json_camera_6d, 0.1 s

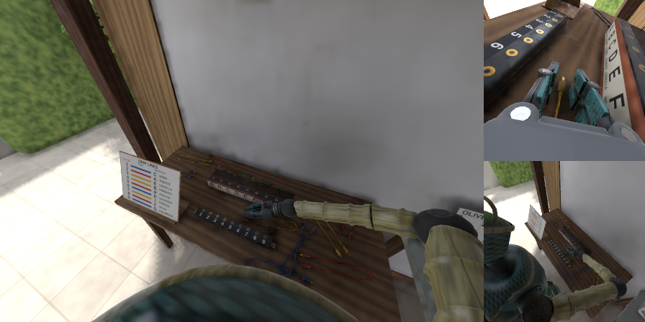R 44 288 917, -86 23 47, 22 -65 73, 30. Base. Head 23 42. Camera 858, 0 -75 -67
{"arm": {"position": [0.044, 0.288, 0.917], "rotation": [-0.468, -0.724, -0.506, 0.222, -0.651, 0.726], "gripper": 0.030}, "base": [0.000, 0.000, 0.000], "head": [0.399, 0.727]}

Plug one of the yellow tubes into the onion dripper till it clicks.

{"arm": {"position": [0.043, 0.292, 0.919], "rotation": [-0.468, -0.724, -0.506, 0.222, -0.651, 0.726], "gripper": 0.030}, "base": [0.000, 0.000, 0.000], "head": [0.399, 0.727]}
